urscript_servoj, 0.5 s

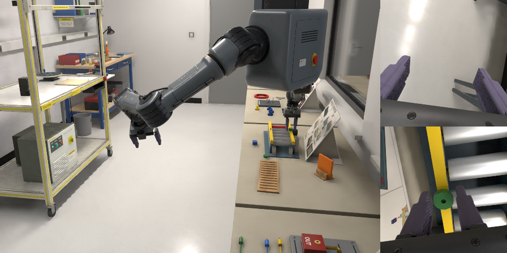R joints 16 36 54 36 -19 -74 12, 297 -751 944, -1 0 -100, 83 56 -1, 37. L joints 37 44 -46 83 -65 -10 -126, 529 214 1070, 19 -50 -85, -80 -58 16, 94. Torso joints 687. Base. Camera -636 1269 1657, 62 -72 -31, -76 -65 0
servoj([0.2815, 0.6196, 0.9481, 0.6222, -0.3255, -1.2838, 0.2126]) # right
rq_move(155) # right
servoj([0.6478, 0.7674, -0.7964, 1.4545, -1.1323, -0.1777, -2.2034]) # left
rq_move(0) # left
set_torso([0.687])
set_base([0.000, 0.000, 0.0000])

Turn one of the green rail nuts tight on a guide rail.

servoj([0.3008, 0.7747, 0.7455, 0.4042, -0.6891, -1.0979, -0.4689]) # right
set_base([0.000, 0.000, -0.0002])
